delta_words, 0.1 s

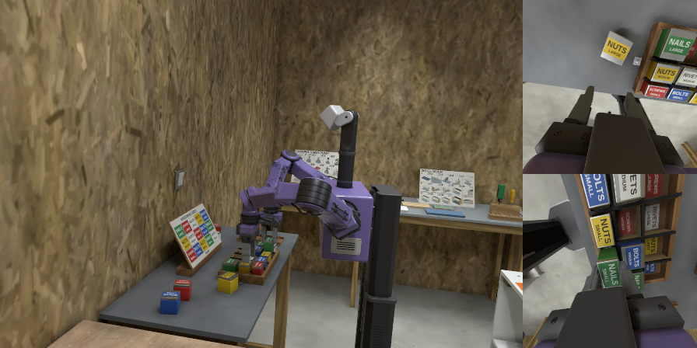R 63 576 1812, 0 100 0, -98 0 22, 34. L -18 542 1506, 0 100 0, 25 0 97, 56. Base. Camera 682, 1 16 99, 100 -5 0

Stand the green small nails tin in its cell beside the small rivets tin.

R right 1 down 4 tipleft 1 close 9 L right 0 B500500500
